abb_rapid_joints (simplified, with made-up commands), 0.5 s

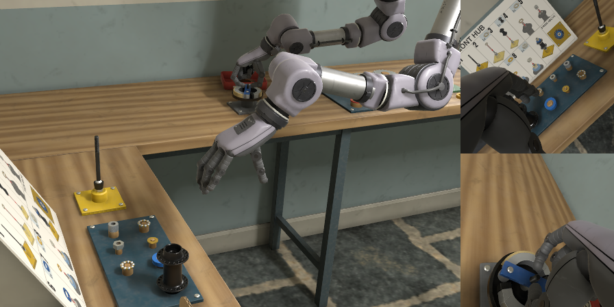R joints -22 15 108 -8 -55 40, 357 -386 848, 0 1 -100, 89 -46 0, 9, tips 15 29 108, 22 60 110, 5 44 65, -12 42 58, -27 39 53. L joints 22 22 83 23 -68 -3, 593 425 960, 0 0 -100, -100 0 0, 96, tips 15 12 123, 26 -105 124, 5 -106 125, -16 -106 122, -40 -102 103. Torso joints 570. Base. Camera 860 1470 1524, -22 -88 -43, -97 22 5
T_ROB_R: MoveAbsJ [-21.7,15.2,108.0,-8.1,-55.3,39.7], v10, fine, tool0;
T_ROB_R: g_MoveTo 8.7;
T_ROB_R: Set_thumb [15.4,28.5,108.5];
T_ROB_R: Set_index [22.1,60.5,109.7];
T_ROB_R: Set_middle [5.0,43.9,65.3];
T_ROB_R: Set_ring [-11.6,41.5,57.7];
T_ROB_R: Set_little [-27.5,39.2,52.9];
T_ROB_L: MoveAbsJ [21.6,21.9,82.5,22.8,-67.6,-3.0], v10, fine, tool0;
T_ROB_L: g_MoveTo 96.0;
T_ROB_L: Set_thumb [15.0,12.0,123.1];
T_ROB_L: Set_index [25.9,-105.4,124.4];
T_ROB_L: Set_middle [5.0,-106.2,125.3];
T_ROB_L: Set_ring [-16.1,-106.3,121.7];
T_ROB_L: Set_little [-39.7,-102.0,103.2];
Set_torso [569.7];
Set_base [0.0,0.0,0.0];

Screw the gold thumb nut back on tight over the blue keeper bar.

T_ROB_R: MoveAbsJ [-22.5,17.6,115.4,-6.1,-62.1,40.0], v80, fine, tool0;
T_ROB_R: g_MoveTo 18.5;
T_ROB_R: Set_thumb [15.4,23.5,108.5];
T_ROB_R: Set_index [23.1,69.5,109.7];
T_ROB_R: Set_middle [5.0,43.9,73.9];
T_ROB_R: Set_ring [-11.4,40.4,65.8];
T_ROB_R: Set_little [-27.3,37.4,59.2];
Set_base [-0.1,0.0,0.0];
